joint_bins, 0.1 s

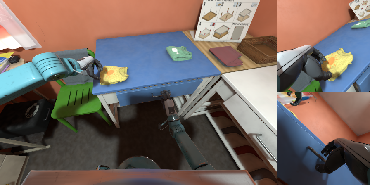R joints 6 6 -14 74 6 41 -1, 541 -156 700, 92 19 -34, 33 7 94, 42, tips 15 18 124, 21 76 125, 4 76 125. L joints 68 59 -62 121 38 -59 68, 566 205 882, 19 -27 -94, -98 0 -20, 42, tips 15 -18 124, 21 -75 125, 4 -76 125. Torso joints 211. Base. Head 0 55. Camera 182 0 1253, 57 0 -82, 0 -100 0

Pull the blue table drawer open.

128 128 128 128 128 128 128 113 128 128 128 128 128 128 128 128 128 128 128 128 128 128 128 128 112 128 128 128 128 128 128 128 128 128 128 128 128 128 128 128
